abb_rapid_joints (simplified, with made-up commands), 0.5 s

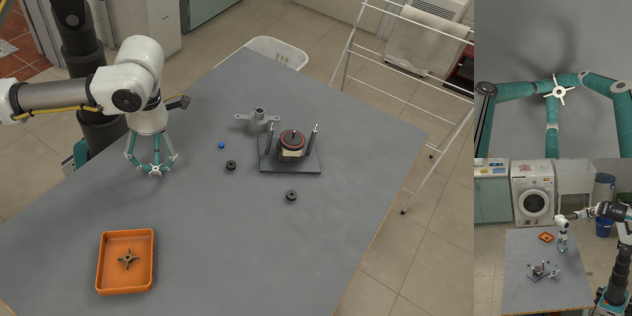R joints -50 26 60 127 -124 103 -92, 116 -495 11, 0 0 -100, -35 -94 0, 7, tips 0 -4 198, 11 5 199, -12 6 199. Torso joints 427. Base. Camera 64 -1062 706, 27 59 -76, 94 -34 7
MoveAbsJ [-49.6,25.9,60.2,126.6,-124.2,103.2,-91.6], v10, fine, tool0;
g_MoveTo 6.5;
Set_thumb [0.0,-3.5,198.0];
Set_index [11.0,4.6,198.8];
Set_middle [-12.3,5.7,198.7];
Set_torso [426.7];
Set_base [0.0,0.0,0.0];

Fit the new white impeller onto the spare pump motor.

MoveAbsJ [-45.4,36.5,59.1,124.6,-119.8,108.0,-69.2], v100, fine, tool0;
g_MoveTo 0.0;
Set_thumb [0.0,1.7,195.9];
Set_index [-0.9,0.0,194.1];
Set_middle [0.7,1.1,194.9];
Set_torso [427.7];
Set_base [0.1,-0.1,0.0];
